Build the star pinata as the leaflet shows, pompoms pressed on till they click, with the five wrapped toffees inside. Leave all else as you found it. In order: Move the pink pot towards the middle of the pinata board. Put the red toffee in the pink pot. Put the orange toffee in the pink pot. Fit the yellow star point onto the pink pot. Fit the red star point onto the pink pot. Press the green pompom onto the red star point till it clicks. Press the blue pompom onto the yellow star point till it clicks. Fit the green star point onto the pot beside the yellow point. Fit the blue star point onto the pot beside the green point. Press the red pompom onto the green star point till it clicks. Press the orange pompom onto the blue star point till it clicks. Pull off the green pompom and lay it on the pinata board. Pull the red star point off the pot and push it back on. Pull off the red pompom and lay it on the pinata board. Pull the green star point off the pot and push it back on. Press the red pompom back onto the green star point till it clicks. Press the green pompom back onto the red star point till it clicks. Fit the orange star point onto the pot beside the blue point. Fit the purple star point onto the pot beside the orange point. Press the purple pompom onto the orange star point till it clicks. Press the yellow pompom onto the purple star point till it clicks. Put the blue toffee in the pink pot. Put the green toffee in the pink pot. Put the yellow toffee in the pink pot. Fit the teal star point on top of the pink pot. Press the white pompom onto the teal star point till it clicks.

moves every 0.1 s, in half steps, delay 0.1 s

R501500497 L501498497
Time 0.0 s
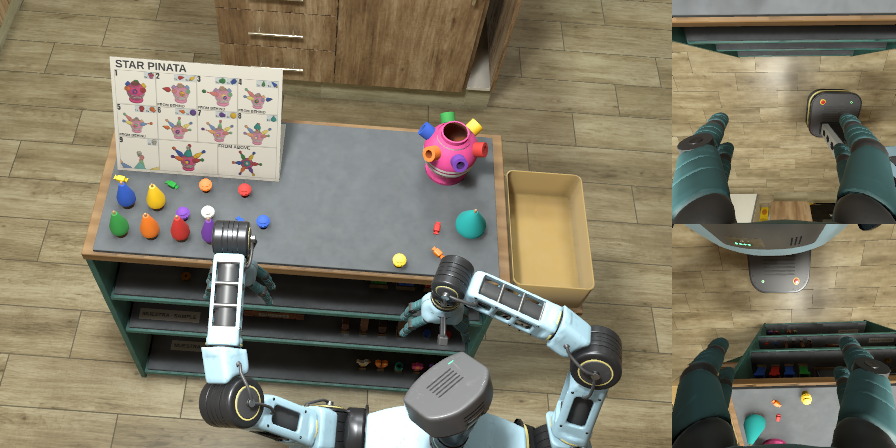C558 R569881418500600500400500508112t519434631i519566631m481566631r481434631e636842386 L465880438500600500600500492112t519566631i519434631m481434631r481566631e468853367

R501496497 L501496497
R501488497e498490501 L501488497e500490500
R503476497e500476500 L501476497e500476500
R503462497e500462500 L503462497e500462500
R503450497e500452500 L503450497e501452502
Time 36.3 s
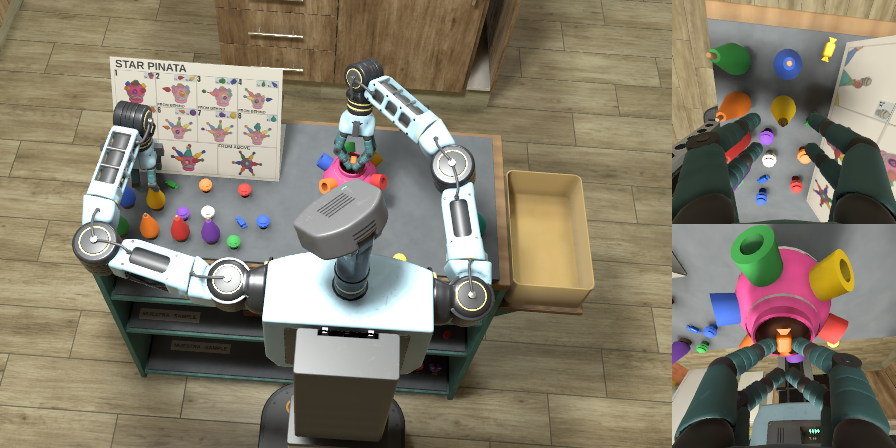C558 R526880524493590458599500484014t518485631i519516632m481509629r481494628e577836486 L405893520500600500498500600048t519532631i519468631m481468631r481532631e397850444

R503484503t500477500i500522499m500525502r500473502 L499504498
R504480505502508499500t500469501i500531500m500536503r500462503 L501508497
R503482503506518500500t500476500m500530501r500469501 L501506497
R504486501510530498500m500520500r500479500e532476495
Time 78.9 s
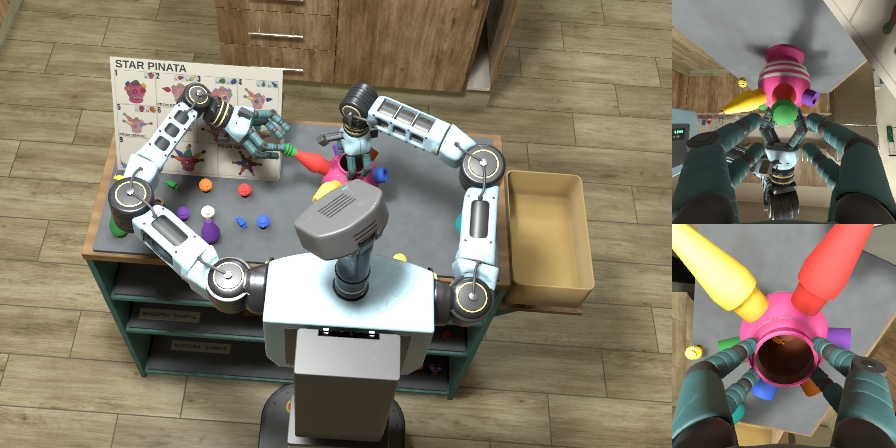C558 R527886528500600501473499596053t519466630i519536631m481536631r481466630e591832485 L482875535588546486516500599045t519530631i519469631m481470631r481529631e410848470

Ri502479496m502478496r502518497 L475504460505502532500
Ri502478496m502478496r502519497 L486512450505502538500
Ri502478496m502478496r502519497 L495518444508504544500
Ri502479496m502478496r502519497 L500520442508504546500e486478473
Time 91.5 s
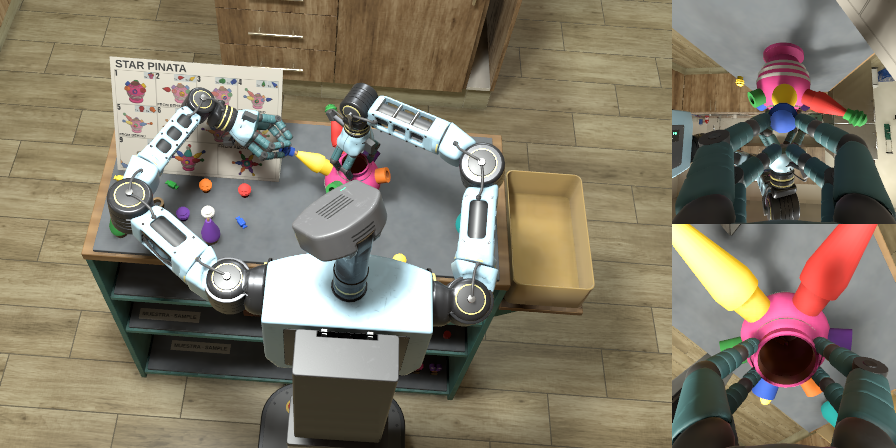C558 R527886527500600500570499572053t518468630i519537631m481538631r481468630e591829484 L485877534589544488514499599022t519518630i519480631m481490628r481510628e410849470

Ri502479496m502478496r502515497 L493492498
Ri502478496m502478496r502515497 L475484503
Ri502477496m502479496r502516497 L461478504t500495499i500508498m500499501r500501501
R497508497500498500500t499510499i502477496m502479497r502517497 L451474507t500496499i500505499m500497501r500503501
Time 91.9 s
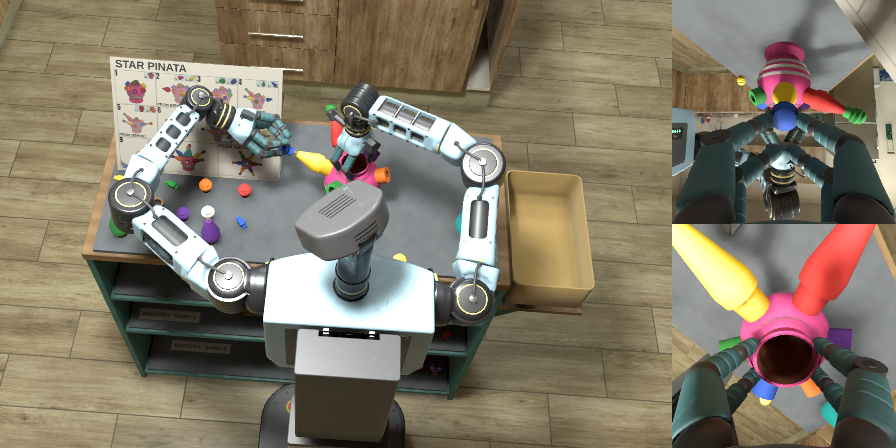C558 R528886528500600500569500572053t519467630i519537631m481537630r481467630e590829484 L484875535589544487515500599021t519519631i519482631m481491628r481509628e410849470

Ri502477496m502478497r502518497 L459478504t500497499i500504499m500496502r500504502
Ri502478496m502478496r502518496 L472484504i500504499m500496501r500504501
Ri502479496m502478496r502518496 L484490502t500498499i500503499m500496501r500504501
Ri502478496m502478496r502518496 Lt500498500m500497501r500503501
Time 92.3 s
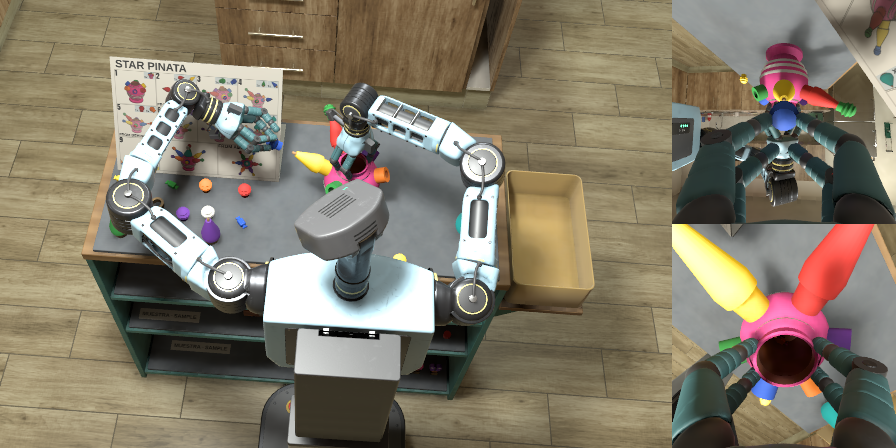C558 R527886528500600501569500572053t518467631i519536631m481536631r481467630e590829484 L477872536589543487515500599022t519519631i519481631m481487630r481513630e409848469

Ri502478496m502478496r502518496
Ri502478496m502478496r502518496
Ri502478496m502478496r502518496
Ri502478496m502478496r502518496 Lt500498499m500499500r500501500
Ri502478496m502478496r502518496
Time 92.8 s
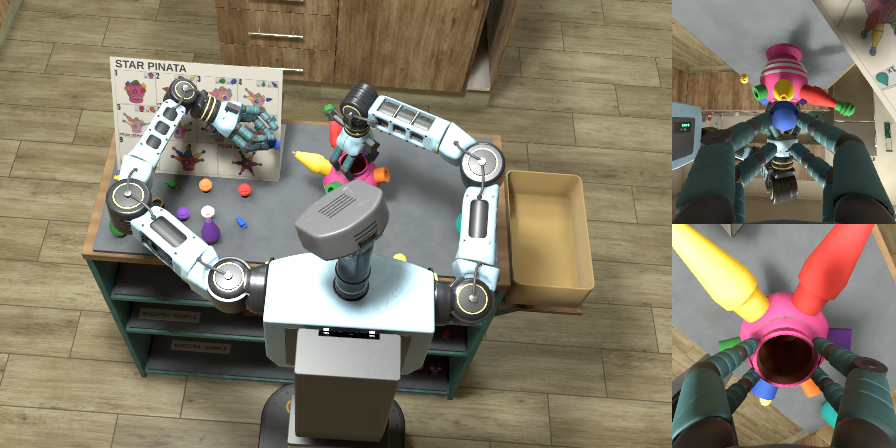C558 R527886528500600501569500572053t518467631i519536631m481536631r481467630e590829484 L476871536589543487515500599022t519519631i519481631m481485630r481515630e409848468

Ri502478496m502478496r502518496
Ri502478496m502478496r502518496 L501500497t500499500i500502500
Ri502478496m502478496r502518497 Li500503500
Ri502478496m502478496r502518497 Lt500498499
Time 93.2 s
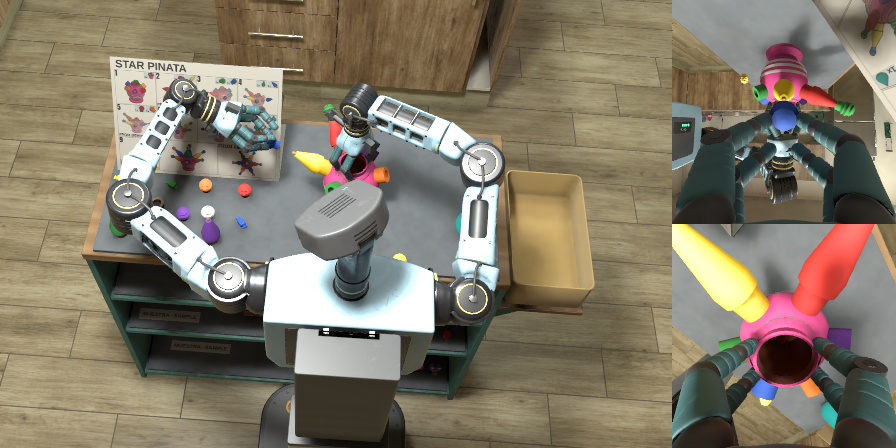C558 R527886528500600501569500572053t518467631i519536631m481536631r481467630e590829484 L476871536589543487515500599023t519519631i519481631m481484630r481516630e409848468

Ri502478496m502478496r502518496
Ri502478496m502478496r502518496 L501500497t500498499
Ri502478496m502478496r502518496 Li500503499
Ri502478496m502478496r502518496 Lt500498500i500504499m500501500r500499500
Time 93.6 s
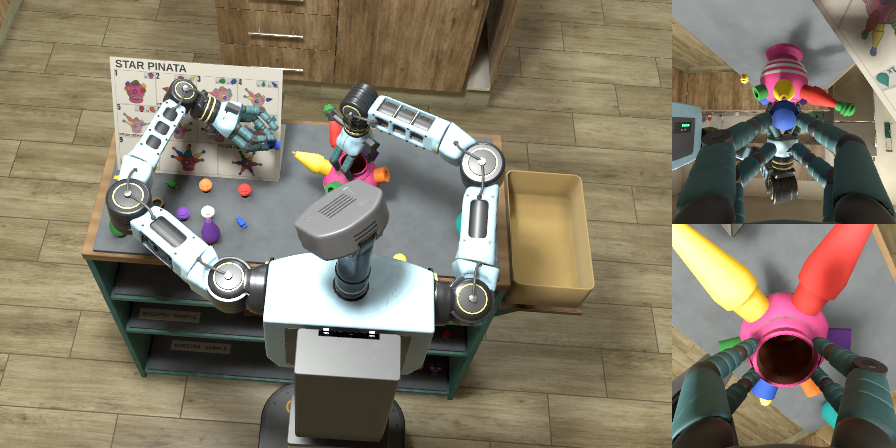C558 R527886528500600501569500572053t518467631i519536631m481536631r481467630e590829484 L476872536589543487515500599023t519519631i519480632m481484630r481516630e409848468

Ri502478496m502478496r502518496
Ri502478496m502478496r502518497 L506502498
Ri502478496m502478496r502518497 L514506497499500498500
Ri502478496m502478496r502518496 L524512496497502497500
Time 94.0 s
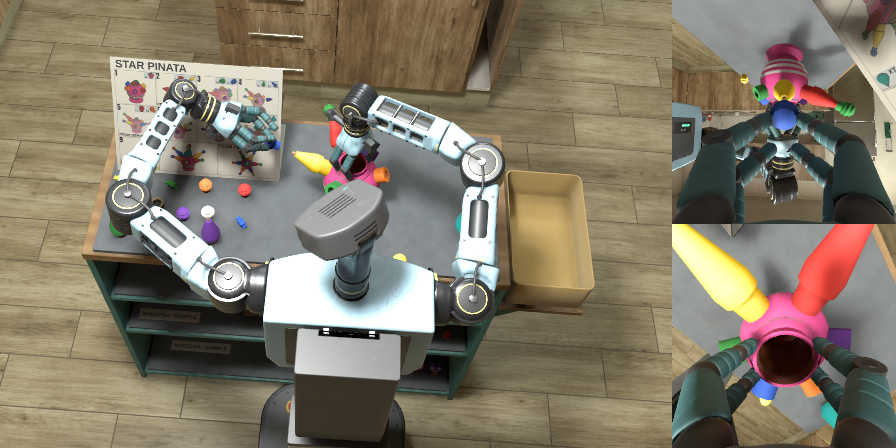C558 R527886528500600501569500572053t518467631i519536631m481536631r481467630e590829484 L476872536589543487515500599023t519519631i519481632m481485630r481515630e409848468

Ri502478496m502478496r502518496 L530514495i500503499m500499500r500501500
Rt500511498i502478496m502478496r502518496 L531516493499502496500
Ri502478496m502478496r502518497 L528514494
Ri502478496m502478496r502518496 L521510494
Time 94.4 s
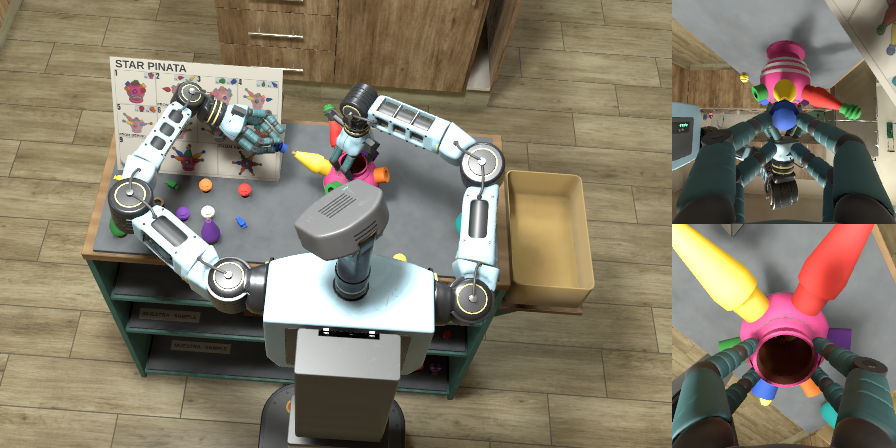C558 R527886528500600500569500572053t518467631i519536631m481536631r481467630e590829484 L480874535590541485516501599023t519519631i519480632m481484630r481516630e410849469

Ri502478496m502478496r502518496 L516506496m500499500
Ri502479496m502478496r502518496 L512504498
Ri502479497m502478496r502518497 L510504498r500501500e504496505
Ri502479497m502478496r502518497 L509504497t500499499e503494503
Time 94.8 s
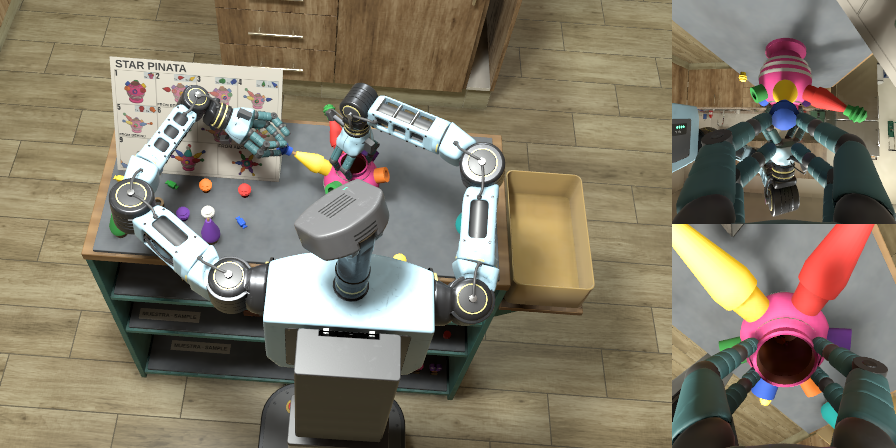C558 R527886528500600501569500572053t518467630i519536631m481536631r481467630e590829484 L483875535590541485516501599023t519519631i519480632m481483631r481516630e410850470

Ri502478497m502478496r502518497 L509504497
Ri502477496m502478496r502518497 L508504497t500499500
Ri502478496m502478496r502518497 Lt500496500i500505499m500502500r500497500
Ri502478496m502478496r502518496 Lt500494499i500507498m500505499r500495499
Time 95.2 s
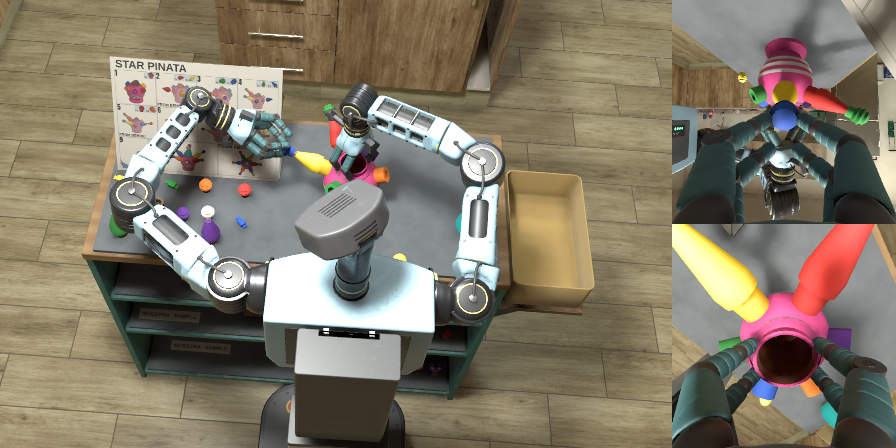C558 R527886528500600501569500572053t518467630i519536631m481536631r481467630e590829484 L485876534590541485516501599023t519520631i519481632m481483631r481517631e410849470

Ri502478496m502478496r502518496 Lt500495499
Ri502478496m502478496r502518496 Lt500497498i500505498m500502499r500498499
Ri502478496m502478496r502518496 Lt500498499m500499500r500501500
Ri502478496m502478496r502518496 Li500504499m500498501r500502501
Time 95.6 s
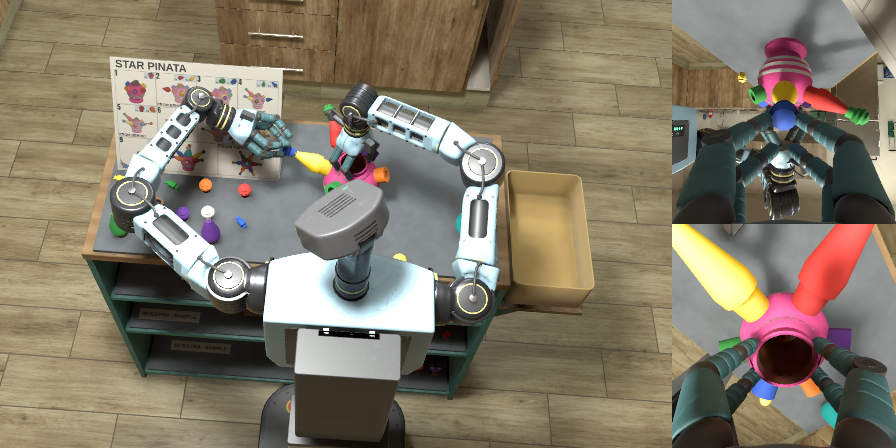C558 R527886528500600501569500572053t518467630i519536631m481536631r481467630e590829484 L485876534590541485516501599022t519519631i519481632m481487630r481513630e410849470

Ri502478496m502478496r502518496 Li500503499m500497501r500503501
Ri502478496m502478496r502518496 L503500497t500498500
Ri502478496m502478496r502518496 L506502498
Ri502478496m502478496r502518496 L509504497t500499500
Ri502478496m502478496r502518496 L511504496m500499500r500501500
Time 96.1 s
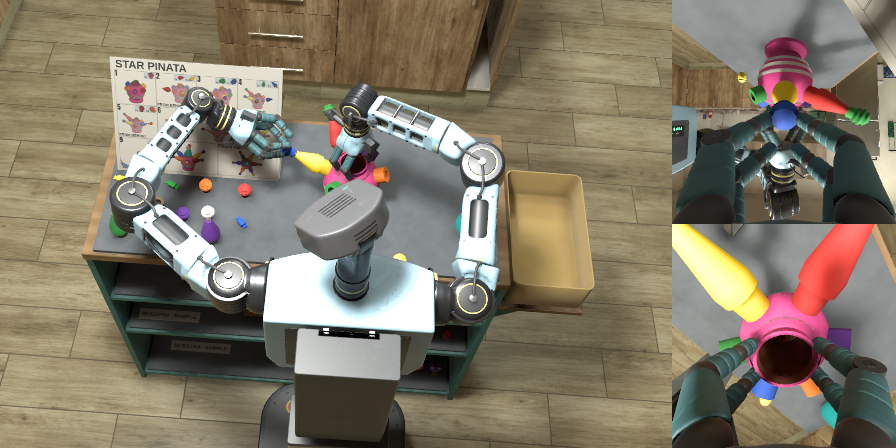C558 R527886528500600501569500572053t518467630i519536631m481536631r481467630e590829484 L485876534590541485516501599023t519519631i519481631m481484631r481515631e410849470

Ri502478496m502478496r502518496 L511504496
Ri502478496m502478496r502518497 L511504496
Ri502478496m502478496r502518497 L511504496i500502500
Ri502478496m502478496r502518497 Lt500498500
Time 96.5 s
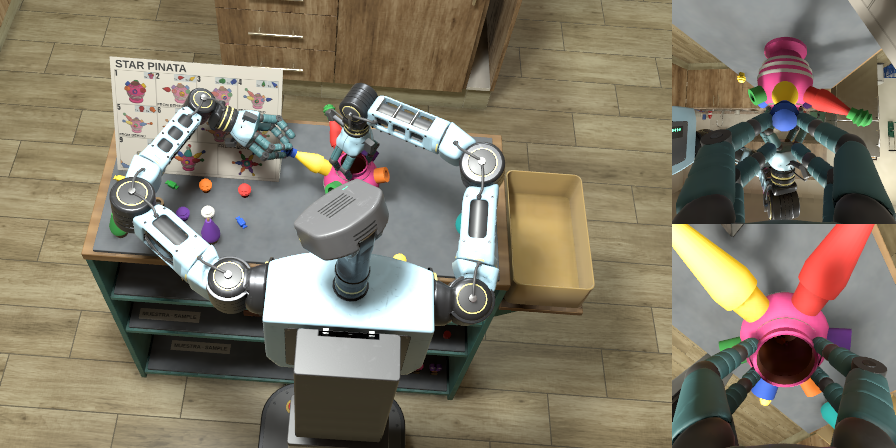C558 R527886528500600501569499572053t518467630i519536631m481537631r481467630e590829484 L486877534590541485516501599022t519520631i519481631m481484631r481516631e410849470

Ri502478496m502478496r502518496 Lt500497500i500503500m500502500r500499500
Ri502478496m502478496r502518496 Lt500496499i500504499r500498499
Ri502478496m502478496r502518497 Lt500497499
Ri502478496m502478496r502518497 Li500503499r500499500
Ri502478496m502478496r502518497 Lt500498500m500499500r500501501
Ri502478496m502478496r502518496
Ri502478496m502478496r502518497 Lr500500501
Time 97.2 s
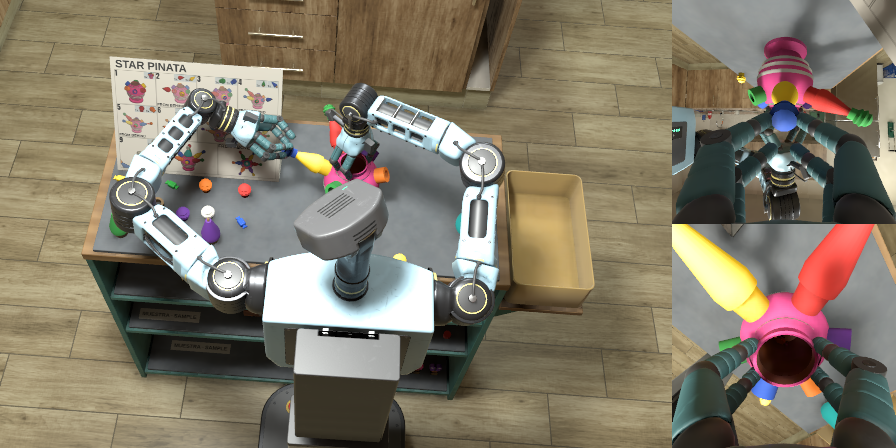C558 R527886528500600501569500572053t518467630i519536631m481537631r481467630e590829484 L486877534590541485516501599022t519520631i519481631m481485631r481516631e410849470

Ri502478496m502478496r502518497 Li500503500
Ri502478496m502478496r502518497 L506502498
Ri502478496m502478496r502518496 L504500499r500500499
Ri502478496m502478496r502518496 L502500499r500501500
Ri502478496m502478496r502518496 Lt500498500m500499500
Ri502478496m502478496r502518497 Li500503499
Ri502478496m502478496r502518497 Lr500501500
Ri502478496m502478496r502518496
Ri502478496m502478496r502518496 Lt500499500
Ri502478496m502478496r502518497
Ri502478496m502478496r502518497 Li500501500
Ri502478496m502478496r502518496 Lt500499500i500499500
Ri502478496m502478496r502518496 L501500497t500502500i500498500m500498500r500502500
Ri502478496m502478496r502518497 Lt500505500i500496500m500495500r500505500
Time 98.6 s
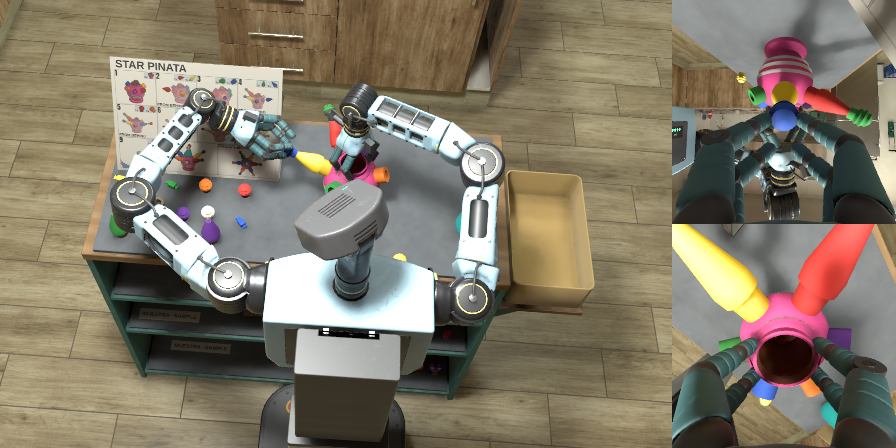C558 R527886528500600501569500572053t518467630i519536631m481536631r481467630e590829484 L486877534590541485516501599023t519519631i519480631m481483631r481517631e410849470

Ri502478496m502478496r502518497 Lt500511500i500489500m500489500r500512500
Ri502478496m502478496r502518496 Lt500515499i500488500m500486500r500514500
Ri502478496m502478496r502518497 L496496499t500510499
Ri502478496m502478496r502518497 L485492501t500504500i500496500
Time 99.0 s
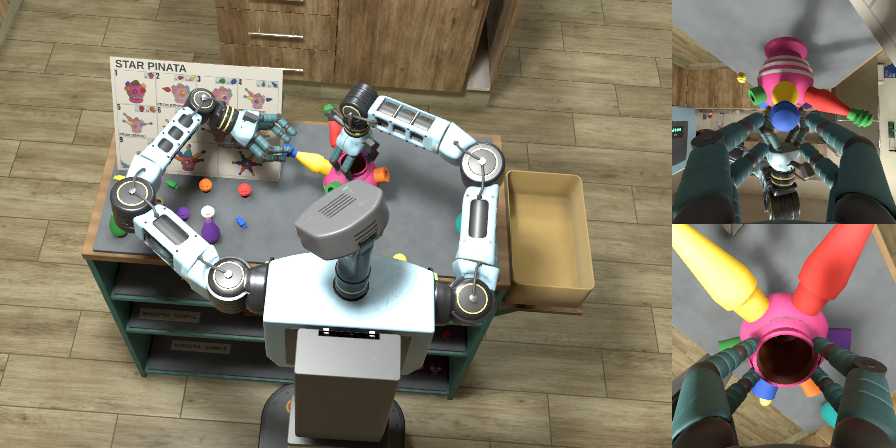C558 R527886528500600501569500572053t518467630i519536631m481536631r481467630e590829484 L486877534590541485516501599045t519532631i519470631m481473631r481528631e410849470

Ri502478496m502478496r502518497 L465486502501500502500t500499500r500503500
Ri502478496m502478496r502518497 L439480501499500504500
Ri502478496m502478496r502518497 L413480493502498512500
Ri502478496m502478496r502518497 L388484479503496525500
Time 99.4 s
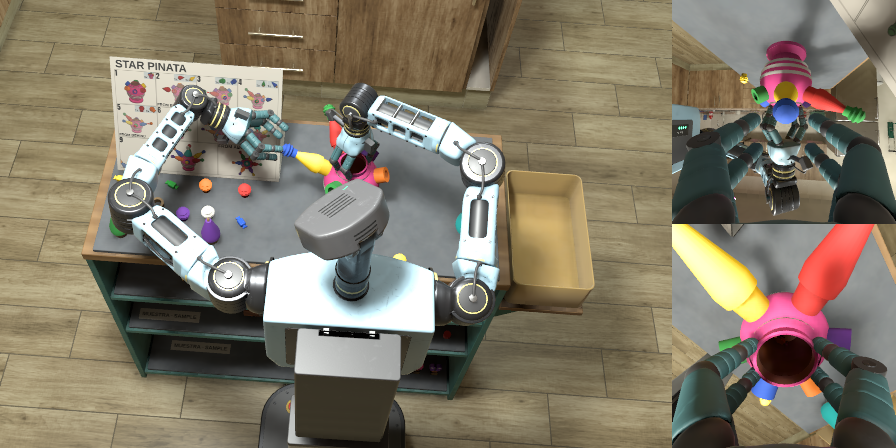C558 R527886528500600501569500572053t518467630i519536631m481536631r481467630e590829484 L480875534590542485516501599049t519533631i519468631m481468631r481532631e409849469

Ri502477496m502478496r502518497 L376494464505496537500
Ri502478496m502478496r502518497 L370500454506494545500
Ri502478496m502478496r502518496 L369508450507494549500
Ri502478496m502478496r502518496 L370510447506492551500
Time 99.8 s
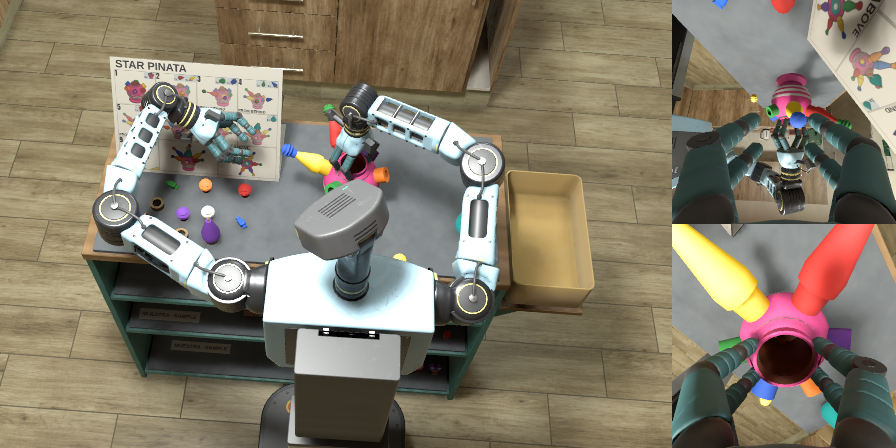C558 R527886528500600501569500572053t518467630i519536631m481536631r481467630e590829484 L459874529580559490512501599049t519533631i519468631m481468631r481532631e404847461

Ri502478496m502478496r502518496 L372512446504494552500
R501510497i502478496m502478496r502518496 L371514445504494552500
Ri502478496m502478496r502518497 L373516444504494552500
Ri502478496m502478496r502518497 L373516444502492552500
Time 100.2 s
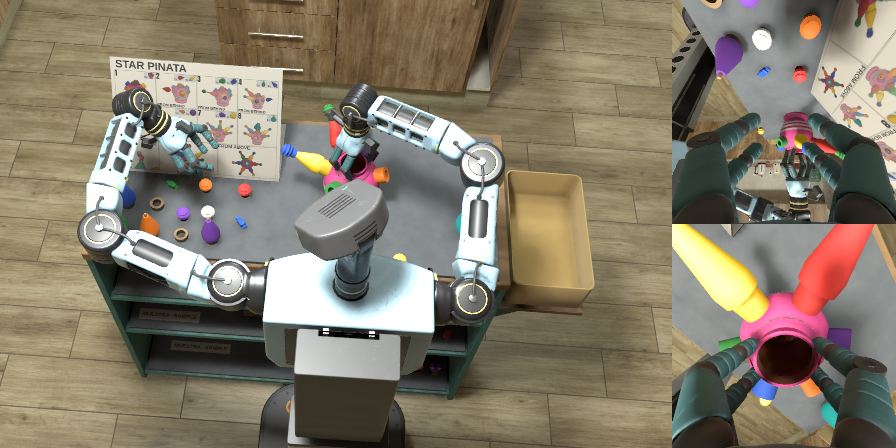C558 R527886528500600501569500572053t518467630i519536631m481536631r481467630e590829484 L437877521561579495508500600049t519533631i519468631m481468631r481532631e399847450

Ri502478496m502478496r502518497 L373516444502492552500
Ri502478496m502478496r502518496 L373516444500492553500
Ri502478496m502478496r502518496 L373518444500494553500
Ri502478496m502478496r502518497 L373522444500492553500
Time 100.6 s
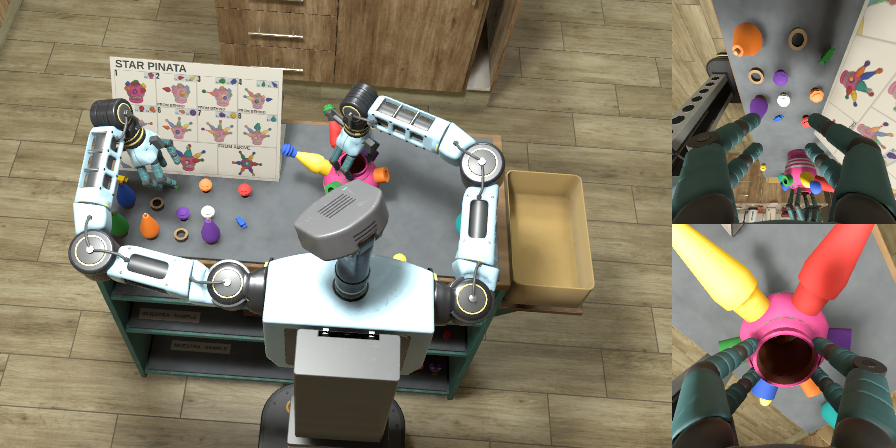C558 R527886528500600501569500572053t518467630i519536631m481536631r481467630e590829484 L415880512536593499503500600049t519533631i519468631m481468631r481532631e396849440

Ri502478496m502478496r502518497 L376528445499494551500
Ri502478496m502478496r502518497e497506503 L381534448498494548500e496526453
Ri502478496m502478496r502518496 L396540453499494539500
Ri502478496m502478496r502518496 L417548464499496528500
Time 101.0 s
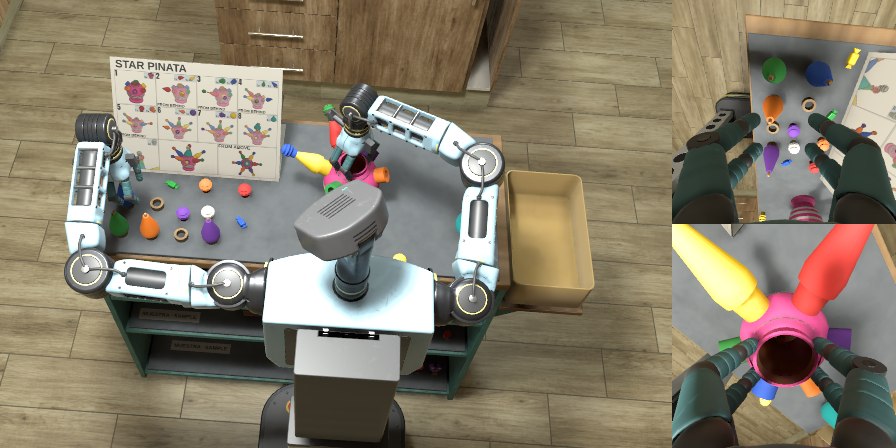C558 R527886528500600501569500572053t518467630i519536631m481536631r481467630e590829484 L397884504513599500499500600049t519533631i519468631m481468631r481532631e395853432

Ri502478496m502478496r502518497 L444550476500498517500
Ri502478496m502478496r502518497 L472546487
Ri502478496m502478496r502518497 L489532493
Ri502478496m502478496r502518497 L499518496
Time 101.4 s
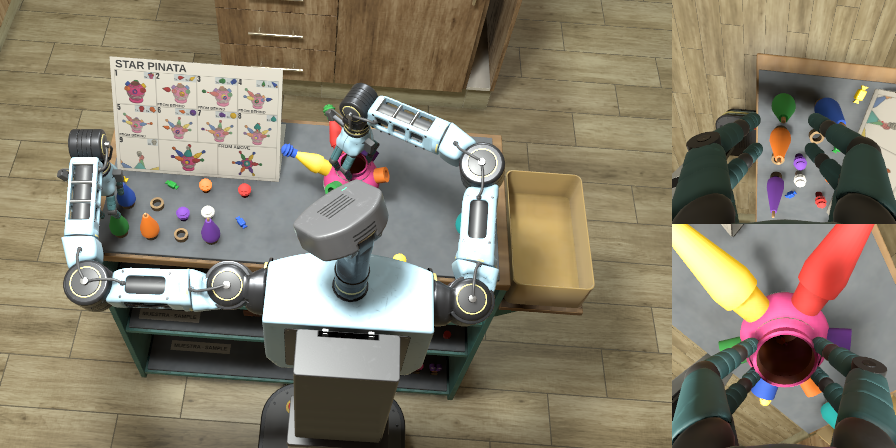C558 R527886528500600501569500572053t518467630i519536631m481536631r481467630e590829484 L385893500501600500497500600049t519533631i519468631m481468631r481532631e394856426

Ri502478496m502478496r502518497
Ri502478496m502478496r502518497
Ri502478496m502478496r502518497
Ri502478496m502478496r502518497
Ri502478496m502478496r502518497
Ri502478496m502478496r502518497
Ri502478496m502478496r502518497 L503498501
Ri502478496m502478496r502518497
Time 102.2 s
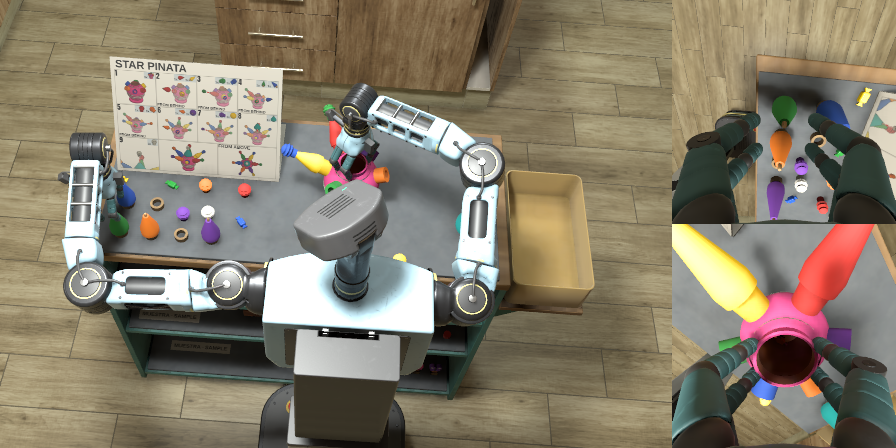C558 R527886528500600501569500572053t518467630i519536631m481536631r481467630e590829484 L385894499500600500497500600049t519533631i519468631m481468631r481532631e394856426

Ri502478496m502478496r502518497
Ri502478496m502478496r502518497
Ri502478496m502478496r502518497
Ri502478496m502478496r502518497
Ri502478496m502478496r502518497
Ri502478496m502478496r502518497 L502500499
Ri502478496m502478496r502518497 L501510497
Ri502478496m502478496r502518497 L501524497
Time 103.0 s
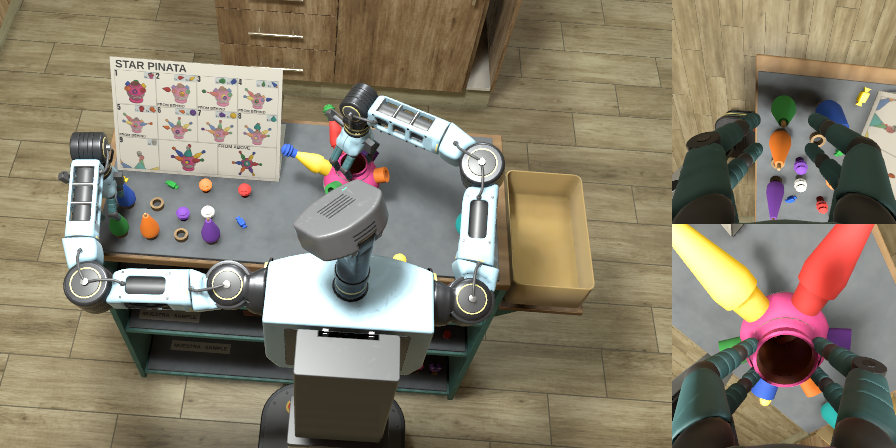C558 R527886528500600501569500572053t518467630i519536631m481536631r481467630e590829484 L385894500500600500497500600049t519533631i519468631m481468631r481532631e394856426

Ri502478496m502478496r502518497 L499548498
Ri502478496m502478496r502518497 L500568500
Ri502478496m502478496r502518497 L502580499
Ri502478496m502478496r502518497 L501580497
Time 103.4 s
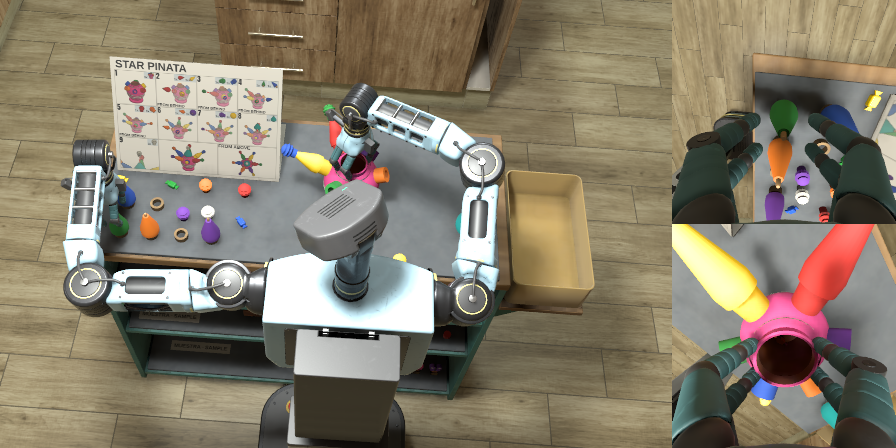C558 R527886528500600501569500572053t518467630i519536631m481536631r481467630e590829484 L385902500500600499497501600049t519533631i519468631m481468631r481532631e394857425

Ri502478496m502478496r502518497 L501568497e501510497
Ri502478496m502478496r502518496 L501556497
Ri502478496m502478496r502518496 L502538499
Ri502478496m502478496r502518497 L501526497
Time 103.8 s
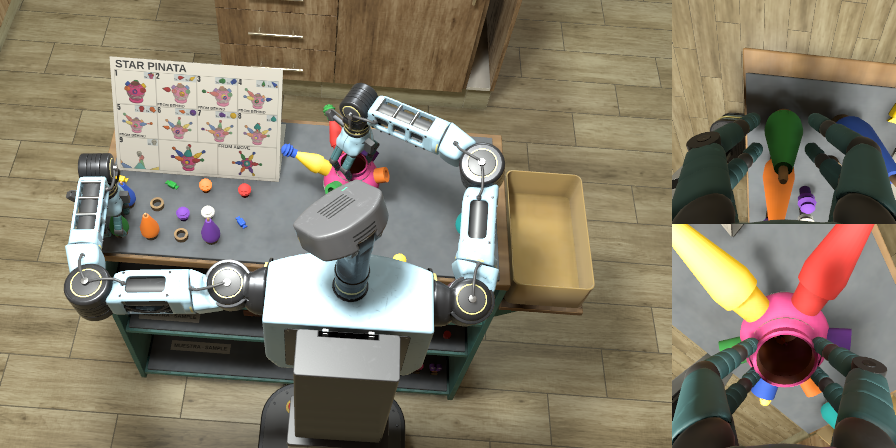C558 R527886528500600501569500572053t518467630i519536631m481536631r481467630e590829484 L385914499500600499497501600049t519533631i519468631m481468631r481532631e395858424

Ri502478496m502478496r502518497
Ri503478496m502478496r502518497
Ri503478496m502478496r503518497 L502500499
Ri503478496m503478496r503518497
Ri503478496m503478496r503518497
Ri503478496m503478496r503518496
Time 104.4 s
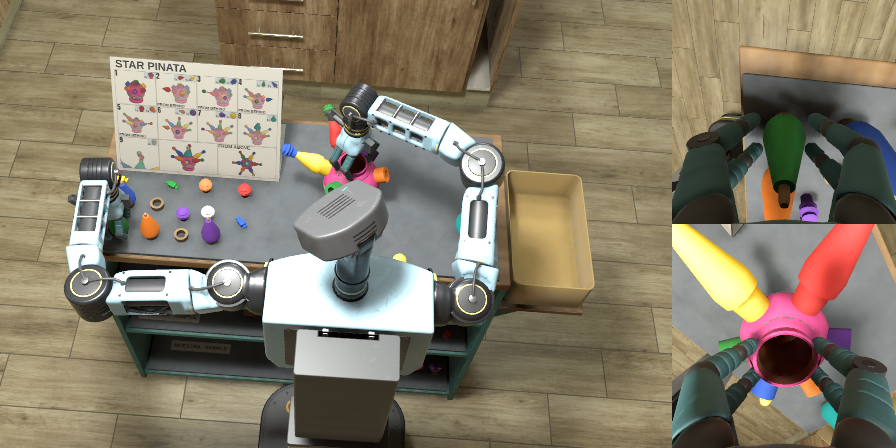C558 R527886528500600501569500572053t518467630i519536631m481536631r481467630e590829484 L385916499500600500497500600049t519533631i519468631m481468631r481532631e395858424

Ri503477496m503477496r503518497 Lt500488500i500512499m500512500r500488500
Ri503477496m503477496r503519497 L502500499
Ri503477496m503477496r503519496 Lt500488500i500513500m500512500r500488500
Ri503477496m503478496r503519496 Lt500495500i500505500m500505500r500495500
Ri503477496m503478496r503519496 Lt500496499i500508498m500507498r500492498
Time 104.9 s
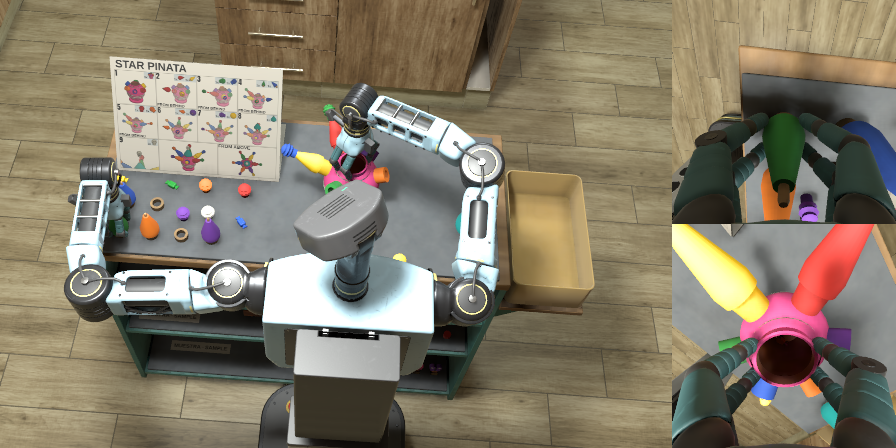C558 R527886528500600501569500572053t519467630i519536631m481536631r481467631e590829484 L385916499500600500497500600029t519522631i519477631m481477631r481523631e395858424

Ri503477496m503477496r503519496 Lt500491496i500516494m500515494r500484494
Ri503477496m503477496r503519496 Lt500487495i500521492m500521492r500479492
Ri503477496m503477496r503519496 Lr500480492
R501504497i503477496m503477496r503519496 L502494499m500519493
R501494497i503477496m503477496r503519496 L501482497t499489496
R501488497i503477496m503477496r503519496 L502462499
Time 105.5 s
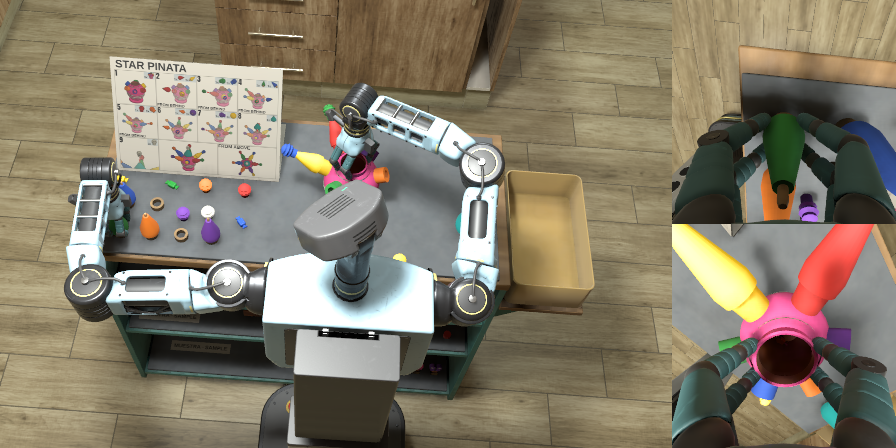C558 R527885528500600501569500572053t519467630i519536631m481536631r481467631e590829484 L385916499500600500497500600025t519520630i519479631m481479630r481521631e395858424

R501484496i503477496m503477496r503519496 L507436502
R501482496500506500500t499512498i503477495m503477495r503520496 L520412508500502494500
R502484495500520500500i503478495m503478495r503520495 L536394517501502485500
R503490497501540502500i503478495m503478495r503520495e496486495 L554386525500504477500
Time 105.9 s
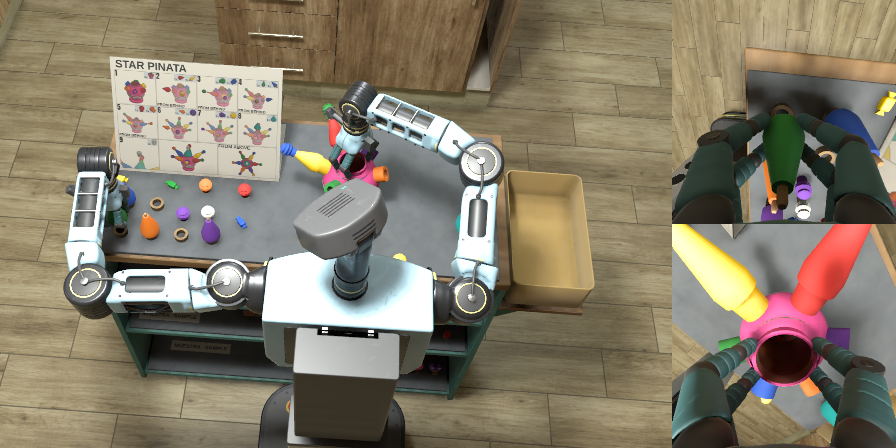C558 R527884528500600500570500571053t518466631i519535631m481536631r481466631e590829484 L386906501502600500498500600025t519520630i519479631m481479630r481521631e395858424

R503494497501562502500i503478496m503478496r503520496 L566386536499506468500
R501496497501580502500i503478496m503478496r503520496 L576392540500506464500
R503494497500592500500i503478496m503478496r503520496 L584398544501506461500
R503494497500596500500i503478495m503478495r503520495 L595410544501506461500
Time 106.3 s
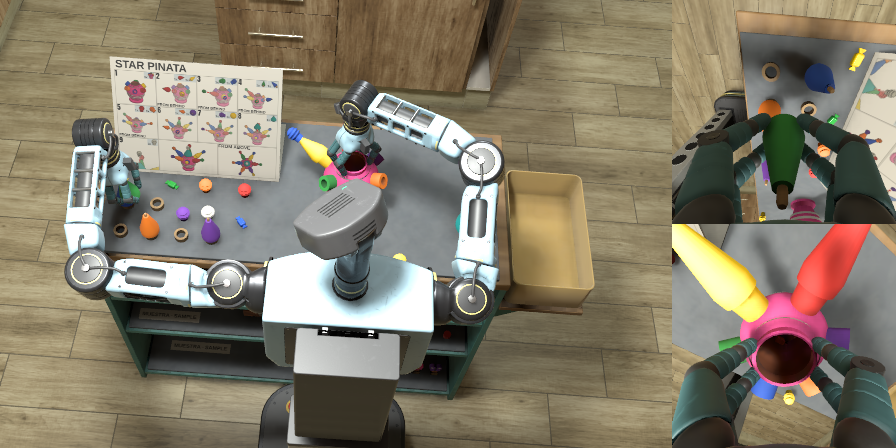C558 R527884528500600500590500543053t518466631i519535631m481536631r481466631e590826483 L397888507519598499500500600025t519520630i519479631m481479630r481521631e395854432

R503494497500596500500i503478495m503478495r503520496 L606424545498508460500
R501494497502584499500i503478495m503478495r503520496 L614444546498508460500
R501496497500568500500i503478495m503478495r503520496 L623460545498506460500
R503498497500546500500i503478495m503478495r503520495 L626476543498506460500e515480548
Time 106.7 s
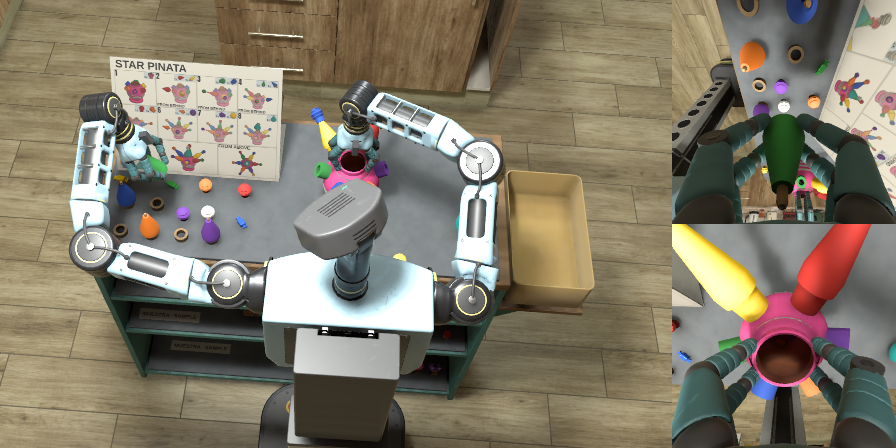C558 R527884528500600500600500492053t518466631i519535631m481536631r481466631e589825482 L414876515540592497505501600025t519520630i519479631m481479630r481521631e396848441

R502504495i503478496m503478496r503520496 L631488539498506460500e515484546
R502508495i503478495m503478495r502520495 L633500539498506460500e516486543
R503512497i503478495m502478495r502520495 L633508537498504460500
R501510497i502478495m502478495r502520496 L633516537498504458500
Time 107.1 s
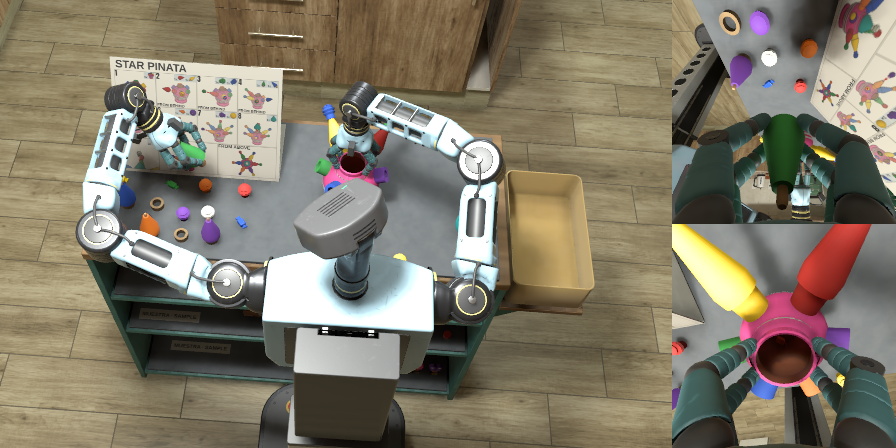C558 R527885527500600500597500477053t518466631i519535631m481536631r481466631e589824482 L436873522559581494509501600025t519520630i519479631m481479630r481521631e399846449

R501510497502500499500i502478496m502478496r502520496 L633520537498504458500
R502510499i502478496m502478496r502520496 L634524536496506459500
R504510501i502479496m502478496r502520496 L634526536496506461500
Ri502479496m502478496r502520496 L634530534497504463500e532512559
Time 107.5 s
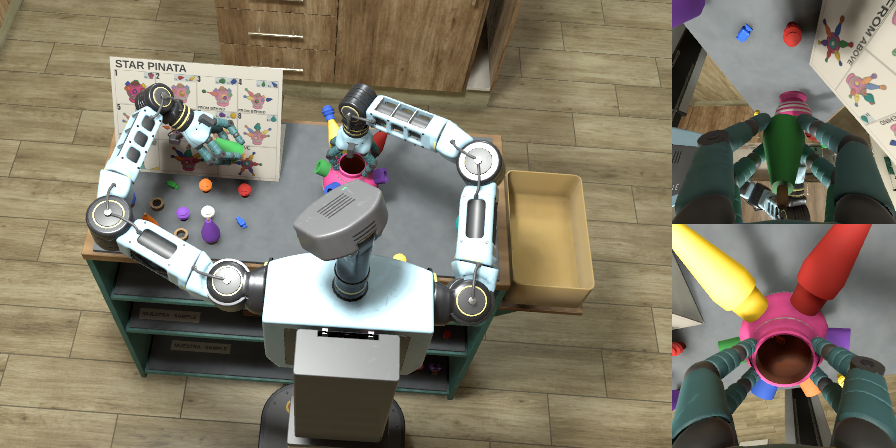C558 R527885527500600501597500476053t518466630i519535631m481535631r481466631e589824482 L458876528575565490512501599025t519520630i519479631m481479630r481521631e402846457

Ri502478495m502478495r502520495 L633532532498504465500
Ri502478495m502478495r502521495 L624532525498502471500
Ri502478495m502478495r502521495 L611532517497500480500
Ri502478496m502478496r502521496 L588530508
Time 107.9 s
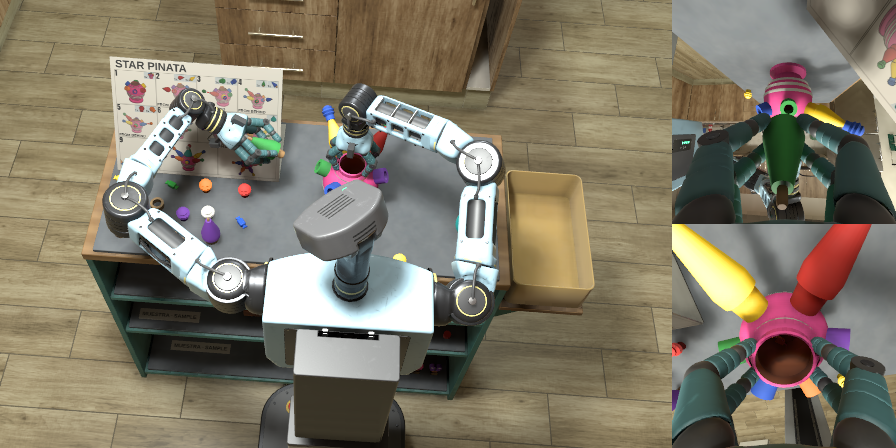C558 R527886527500600501597500476053t518466630i519535631m481535631r481466630e589825482 L480880533586550486516500599025t519520630i519479631m481479630r481521631e408848467

Ri502478495m502478495r502521495 L563524503
Ri502478495m502478495r502522495 L538518499
Ri502478495m502478495r502522495 L520510497502500499500
Ri502478495m502478495r502522495
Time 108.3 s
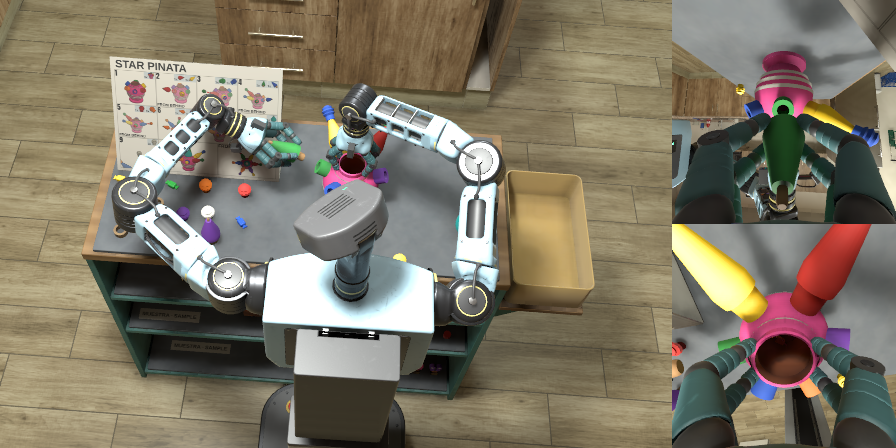C558 R527886527500600501597500476053t518465630i519535631m481535631r481465630e589825482 L490884533587547486515501599025t519520630i519479631m481479630r481521631e411850471

Ri502478495m502478495r502522495 L504502499
Ri502478495m502478495r502522495
Ri502478495m502478495r502522495
Ri502478495m502478495r502522495
Ri502478495m502478495r502522495
Ri502478495m502478495r502522495 L504502499
Ri502478495m502478495r502522495 L509506497
Ri502478495m502478495r502522495 L519512495
